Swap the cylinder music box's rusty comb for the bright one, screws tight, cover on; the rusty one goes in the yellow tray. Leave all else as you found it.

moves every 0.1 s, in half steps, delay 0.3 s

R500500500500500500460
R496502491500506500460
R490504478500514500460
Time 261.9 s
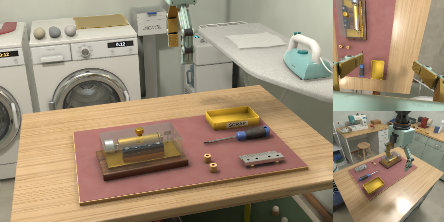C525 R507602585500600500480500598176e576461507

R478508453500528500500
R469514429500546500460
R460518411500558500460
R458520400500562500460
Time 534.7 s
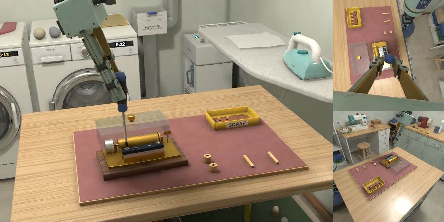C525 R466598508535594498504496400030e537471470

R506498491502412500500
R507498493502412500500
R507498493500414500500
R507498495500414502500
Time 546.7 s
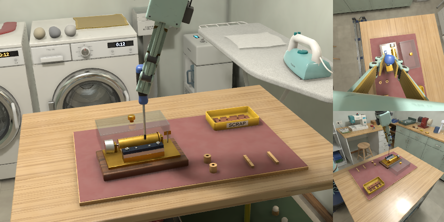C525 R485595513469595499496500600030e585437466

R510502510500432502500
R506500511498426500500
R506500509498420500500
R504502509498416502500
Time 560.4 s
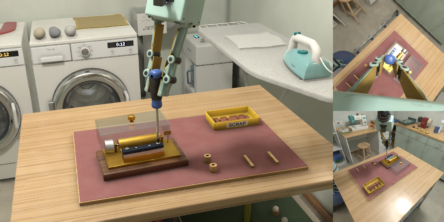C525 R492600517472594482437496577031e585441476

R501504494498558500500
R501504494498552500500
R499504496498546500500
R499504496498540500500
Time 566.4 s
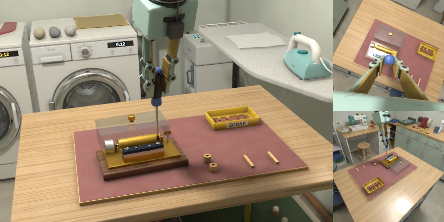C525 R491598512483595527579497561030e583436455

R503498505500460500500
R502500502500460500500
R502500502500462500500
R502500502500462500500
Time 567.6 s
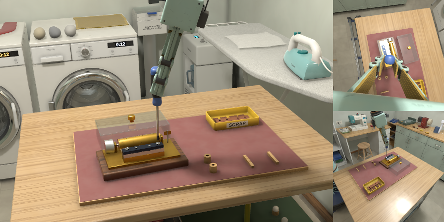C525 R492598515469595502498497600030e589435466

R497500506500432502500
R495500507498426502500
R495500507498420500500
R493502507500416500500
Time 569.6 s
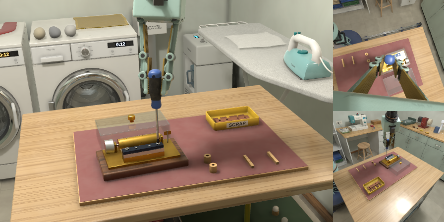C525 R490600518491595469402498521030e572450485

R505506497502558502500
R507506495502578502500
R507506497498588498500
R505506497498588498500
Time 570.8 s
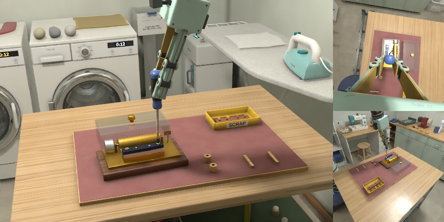C525 R492601515468595500490496599031e588436467

R498504498498538500500
R498504498498536502500
R499504496500536502500
R497504495500538500500
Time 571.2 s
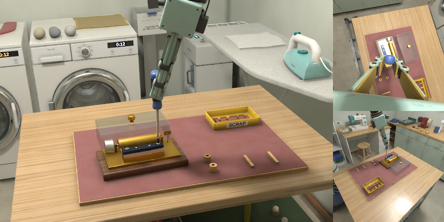C525 R492600514470595511523496597031e587435462

R496504497498538500500
R498504498498536502500
R498504498498538502500
R496504497500540500500
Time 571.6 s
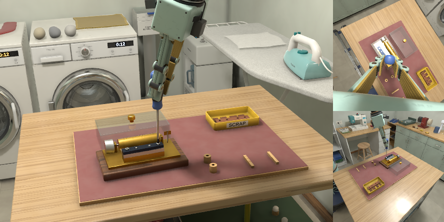C525 R492601513475595520552496585031e585435459

R494504497498544498500
R496504497498548500500
R498504498500552502500
R496504497498558502500
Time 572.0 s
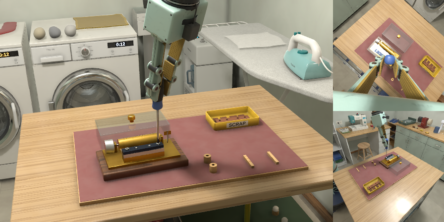C525 R491601513482595526575496566030e582436456

R494504499498564502500
R494504499498570502500
R492506500500578502500
R492506500500586500500
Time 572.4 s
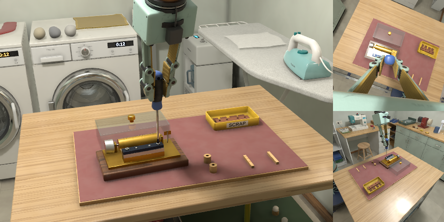C525 R491601512492595531594497534030e575439454

R491506502500590500500
R493506505502592502500
R495506505501592504500
R497506507502594502500
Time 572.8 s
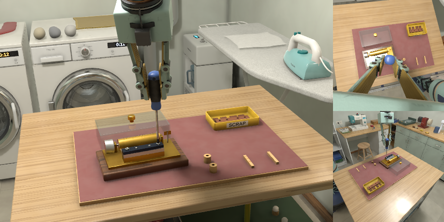C525 R488601512512595529597496474031e563447457

R496506509502594502500
R498506510502596500500
R500506510502596500500
R500500500500492500500
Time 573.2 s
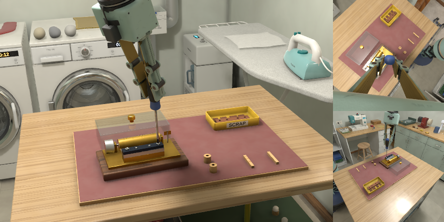C525 R487601513528595515558496419031e554455465

hold
hold
hold
hold
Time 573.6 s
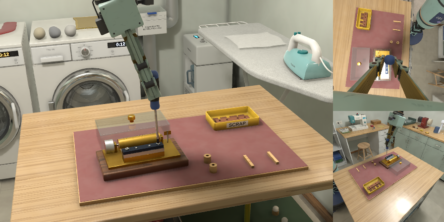C525 R487601514530595506534495406031e553457467

R502502500498508502500
R500504498500518500500
R498504502498524498500
R499504504496528499500
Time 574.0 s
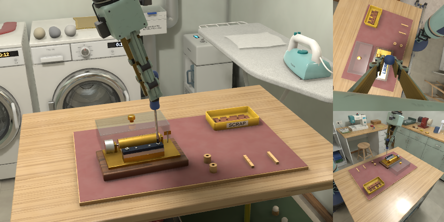C525 R487601514530595509537497407030e553457467

R502504502496526501500
R502504502498522502500
R500506498498516500500
hold
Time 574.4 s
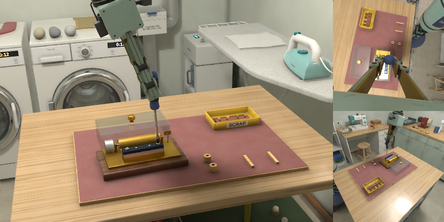C525 R486601514532595503520497402030e551459470

R500504498498506500500
hold
hold
R500500500496498501500
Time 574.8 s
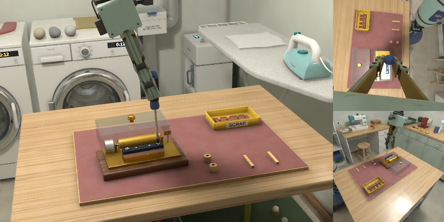C525 R486601514532595501514497401030e551459471

R502494498496494501500
R500488498
R500482498498498500500
R500474502
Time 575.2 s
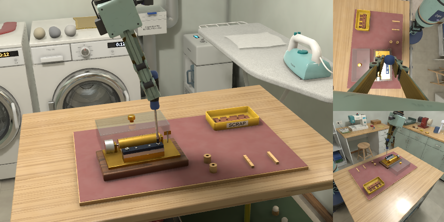C525 R486601515531595501515497401030e552459471

R501466506496498499500
R504462531484496499500
R513472559468492498500
R521496581453492501500
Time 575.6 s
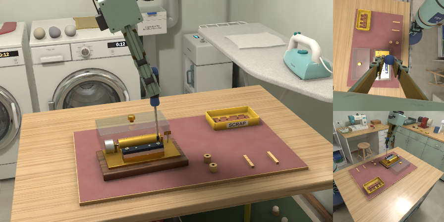C525 R486596514531595501516495401030e554457471

R530518591446492504500
R540534593445494510500
R548542588446496516500
R557546584450498525500
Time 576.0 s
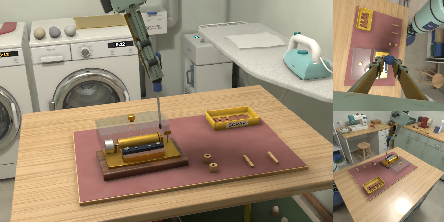C525 R490592527531593479522472407030e554466490

R565550577453502532500
R573554569456506537500
R578556559462510540500
R582556550470512543500
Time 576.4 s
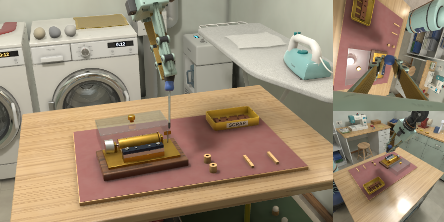C525 R500601545519582446532443424030e561481519

R586558539475516548500
R590558529480522551500
R594560518488526553500
R595556506496530552500
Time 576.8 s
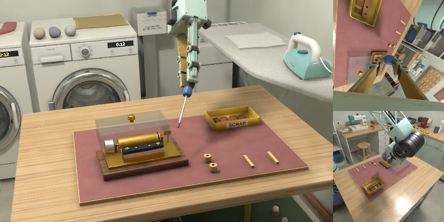C525 R517613557491566425547436438030e579490541

R593554493505534550500
R590548484514536545500
R584542475519538538500
R573536471522536533500
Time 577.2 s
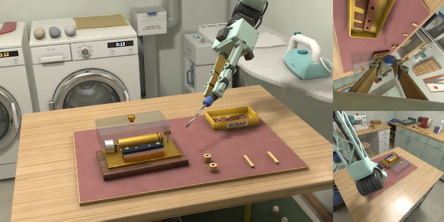C525 R536625560451547427556453432030e606492555

R561530467526534525500
R551530465527532517500
R540538469524526511500
R527546477517518505500
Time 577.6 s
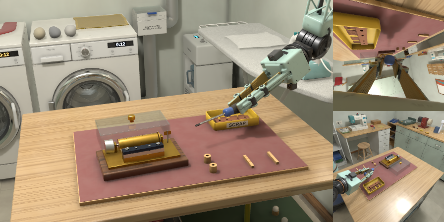C525 R553634554419536454542480411030e630491560

R510546488508506501500
R503536496
R498520500
hold
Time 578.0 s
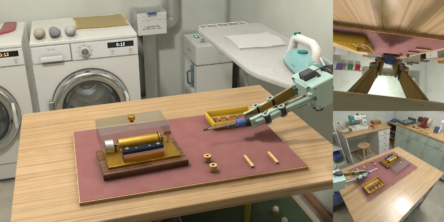C525 R561644548408534478523499403030e639498565

hold
hold
hold
R502510502502500500500
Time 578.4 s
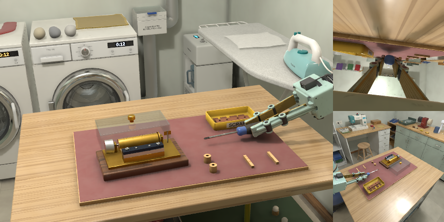C525 R561647548409535476525498403030e638499566

R502520502
R502522502502500500500
R500516500502500500521
R500508500
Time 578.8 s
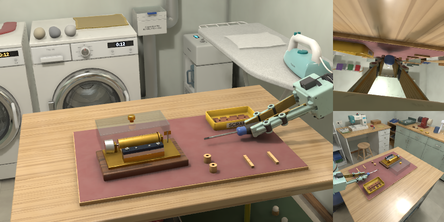C525 R561648548409535477525499403030e638501567

R500504500
hold
hold
hold
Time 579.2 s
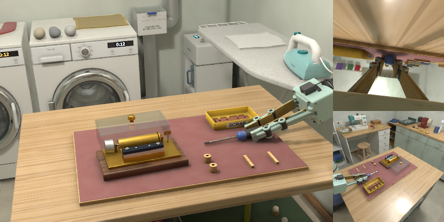C525 R561651549409535477525500403036e638503568

hold
hold
R500482500
R498462500500498500495
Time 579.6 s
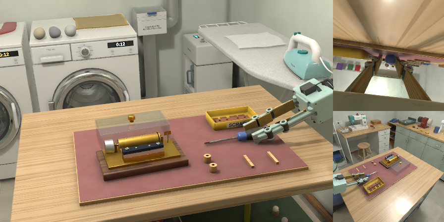C525 R561651549409535477524500403052e638503568

R486438499502490498500
R465430502505480497500
R437440500510460492500
R412460502514446488500
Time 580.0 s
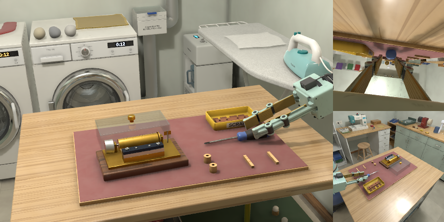C525 R560644549410535475527500404051e637496563

R400472502517440487500
R398470499521442486500
R400472502523446486500
R400472502527448485500
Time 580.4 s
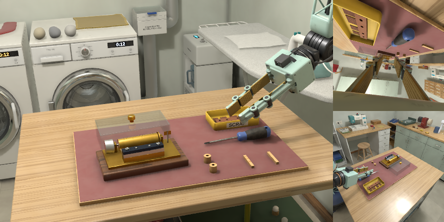C525 R544633549428547448560505420046e615484551

R400474502531450486500
R398470499535452486500
R398472501539454485500
R396472503543454488500
